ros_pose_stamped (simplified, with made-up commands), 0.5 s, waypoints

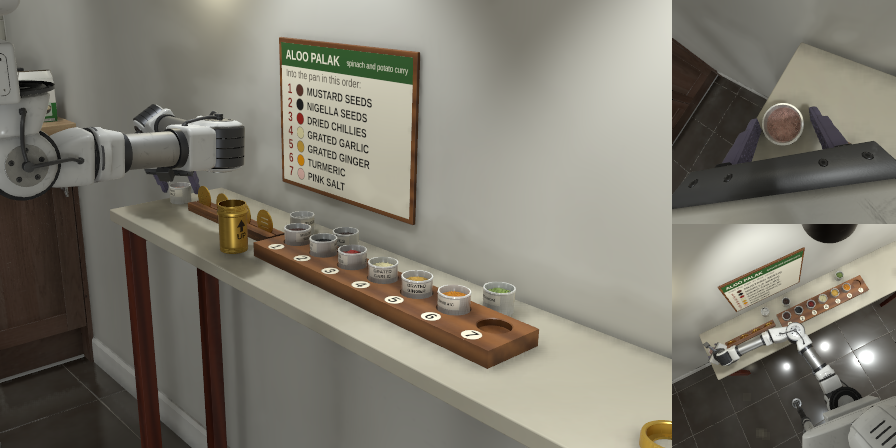R 692 530 36, 41 44 -80, 73 -68 0, 68. Camera 27 -1226 536, 51 81 -31, 85 -53 0
pose: {position: {x: 0.6924, y: 0.5298, z: 0.0356}, orientation: {x: -0.869, y: -0.379, z: -0.291, w: 0.128}}
gripper: {position: 0.0682}

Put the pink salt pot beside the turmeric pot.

pose: {position: {x: 0.6918, y: 0.5296, z: 0.0335}, orientation: {x: -0.869, y: -0.379, z: -0.292, w: 0.129}}
gripper: {position: 0.0442}
